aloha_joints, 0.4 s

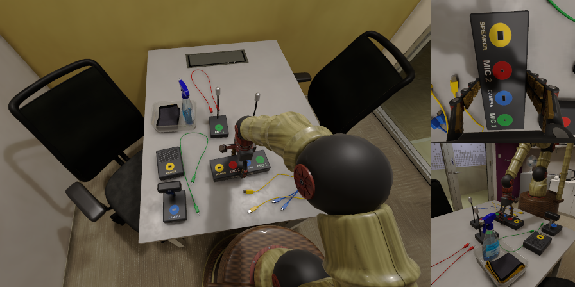R joints -15 -21 79 82 0 40 90, 450 111 29, 0 0 -100, 97 26 0, 96. Torso joints 128. Base. Head 3 58. Camera 46 197 855, 52 3 -85, 5 -100 0
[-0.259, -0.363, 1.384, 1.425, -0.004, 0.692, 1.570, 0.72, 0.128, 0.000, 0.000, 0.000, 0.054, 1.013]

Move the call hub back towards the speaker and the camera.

[-0.256, -0.356, 1.384, 1.421, -0.005, 0.692, 1.568, 0.89, 0.128, 0.000, 0.000, 0.000, 0.051, 1.013]
